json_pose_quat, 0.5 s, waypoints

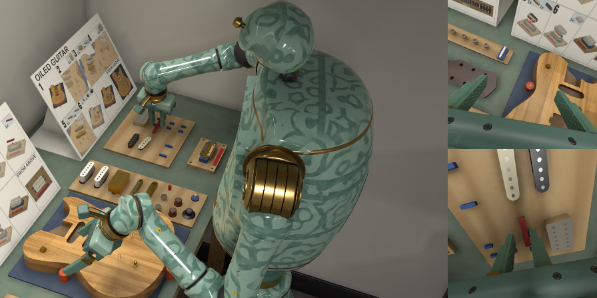R 379 -493 37, -5 -19 -98, 98 -22 0, 25. L 446 181 156, 65 0 -76, 0 -100 -1, 110. Base. Camera 125 1158 1341, 1 -77 -64, -99 -11 11
{"right": {"position": [0.379, -0.493, 0.037], "rotation": [0.060, 0.777, 0.621, -0.078], "gripper": 0.025}, "left": {"position": [0.446, 0.181, 0.156], "rotation": [0.003, -0.938, 0.003, -0.347], "gripper": 0.110}, "base": [0.000, 0.000, 0.000]}

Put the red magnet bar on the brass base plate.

{"right": {"position": [0.383, -0.494, 0.033], "rotation": [0.065, 0.778, 0.620, -0.080], "gripper": 0.021}}
